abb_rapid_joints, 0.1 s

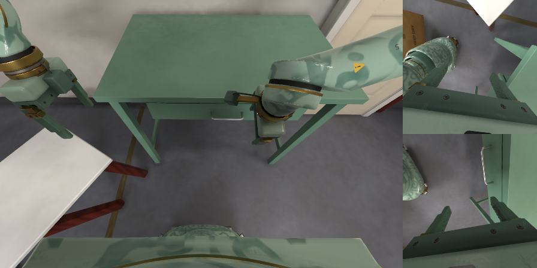R joints 130 36 -120 134 -130 85 -14, 452 -152 823, 29 -7 -95, 96 -1 29, 91. L joints 110 69 -86 119 144 -120 2, 438 306 880, -14 -7 -99, 99 0 -14, 97. Torso joints 171. Base. Head 0 60. Camera 213 0 1185, 50 0 -87, 0 -100 0
T_ROB_R: MoveAbsJ [129.9,35.6,-119.9,134.5,-129.7,85.2,-13.8], vmax, fine, tool0;
T_ROB_R: g_MoveTo 91.2;
T_ROB_L: MoveAbsJ [110.2,69.3,-86.5,119.4,144.2,-119.9,2.3], vmax, fine, tool0;
T_ROB_L: g_MoveTo 97.5;
Set_torso [171.5];
Set_base [0.0,0.0,0.0];
Set_head [0.1,60.0];

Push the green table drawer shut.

T_ROB_R: MoveAbsJ [133.2,43.9,-119.6,136.1,-121.1,84.9,-23.2], vmax, fine, tool0;
T_ROB_R: g_MoveTo 104.2;
T_ROB_L: MoveAbsJ [110.2,69.5,-86.2,119.7,143.8,-119.7,2.2], vmax, fine, tool0;
T_ROB_L: g_MoveTo 110.0;
